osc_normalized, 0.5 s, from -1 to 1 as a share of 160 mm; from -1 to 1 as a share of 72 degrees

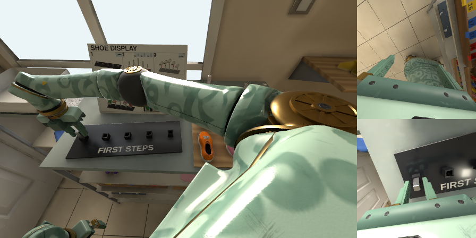R 631 -35 874, 1 -1 -100, -72 -69 0, 32. L 377 167 660, 0 0 -100, 0 -100 0, 110. Base. Head -50 49. Camera 146 -59 1299, 42 -50 -76, -76 -65 0

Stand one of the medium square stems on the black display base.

[-0.282, -0.308, 0.287, 0.001, -0.001, -0.002, 0.19, 0.000, 0.000, 0.000, 0.000, 0.000, 0.000, -1.00, 0.000, 0.000, 0.000, 0.000, 0.000]
